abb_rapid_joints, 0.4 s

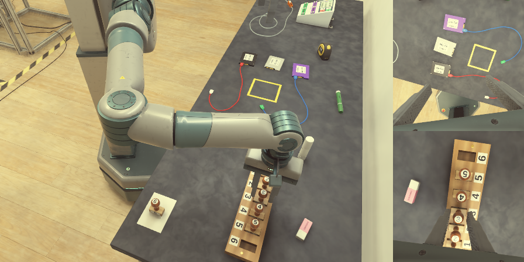R joints 24 91 -25 87 -90 88 -68, 441 -725 55, 1 -1 -100, -90 43 -1, 38. L joints 104 3 -74 84 -78 107 -95, 550 -89 276, 0 0 -100, 0 -100 0, 128. Torso joints 604. Base. Camera 228 -1111 755, 5 67 -74, 100 -6 1
T_ROB_R: MoveAbsJ [24.1,90.8,-25.5,87.0,-89.7,87.9,-67.6], vmax, fine, tool0;
T_ROB_R: g_MoveTo 38.3;
T_ROB_L: MoveAbsJ [103.7,2.8,-74.4,83.8,-77.6,107.2,-95.3], vmax, fine, tool0;
T_ROB_L: g_MoveTo 128.0;
Set_torso [604.4];
Set_base [0.0,0.0,0.0];

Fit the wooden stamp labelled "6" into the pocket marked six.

T_ROB_R: MoveAbsJ [26.0,103.7,-34.0,93.0,-78.9,81.9,-69.3], vmax, fine, tool0;
T_ROB_R: g_MoveTo 50.3;
T_ROB_L: MoveAbsJ [103.7,2.9,-74.4,83.9,-77.6,107.2,-95.2], vmax, fine, tool0;
